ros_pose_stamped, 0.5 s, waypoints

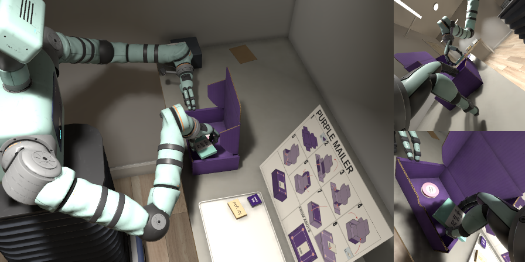R 486 -15 947, -1 0 -100, 95 30 -1, 50, tips 13 8 105, 18 70 106, 3 71 105. L 482 209 902, 3 -56 -83, -3 83 -56, 81, tips 13 10 103, 18 -90 104, 4 -90 105. Base. Camera 306 -824 1956, 13 65 -75, 98 -20 0
right_pose: {position: {x: 0.4861, y: -0.0155, z: 0.9474}, orientation: {x: -0.590, y: -0.807, z: 0.003, w: 0.001}}
right_gripper: {position: 0.0505}
right_thumb: {thumb_x: 0.0127, thumb_y: 0.0076, thumb_z: 0.1045}
right_index: {index_x: 0.0181, index_y: 0.0703, index_z: 0.1056}
right_middle: {middle_x: 0.0033, middle_y: 0.0711, middle_z: 0.1054}
left_pose: {position: {x: 0.4824, y: 0.2088, z: 0.9016}, orientation: {x: -0.019, y: 0.956, z: -0.293, w: 0.010}}
left_gripper: {position: 0.0806}
left_thumb: {thumb_x: 0.0130, thumb_y: 0.0103, thumb_z: 0.1033}
left_index: {index_x: 0.0179, index_y: -0.0902, index_z: 0.1038}
left_middle: {middle_x: 0.0036, middle_y: -0.0899, middle_z: 0.1051}
base: {forward: 0.0000, left: 0.0000, turn_left: 0.000}

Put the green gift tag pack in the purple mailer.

right_pose: {position: {x: 0.5220, y: 0.0105, z: 0.8744}, orientation: {x: -0.654, y: -0.756, z: 0.002, w: 0.003}}
right_gripper: {position: 0.0356}
right_thumb: {thumb_x: 0.0134, thumb_y: 0.0182, thumb_z: 0.1038}
right_index: {index_x: 0.0179, index_y: 0.0625, index_z: 0.1053}
right_middle: {middle_x: 0.0033, middle_y: 0.0679, middle_z: 0.1051}
left_pose: {position: {x: 0.4820, y: 0.2097, z: 0.8964}, orientation: {x: -0.023, y: 0.959, z: -0.281, w: 0.008}}
left_gripper: {position: 0.0728}
left_thumb: {thumb_x: 0.0127, thumb_y: 0.0096, thumb_z: 0.1032}
left_index: {index_x: 0.0179, index_y: -0.0872, index_z: 0.1048}
left_middle: {middle_x: 0.0034, middle_y: -0.0751, middle_z: 0.1061}
base: {forward: -0.0004, left: 0.0002, turn_left: 0.000}
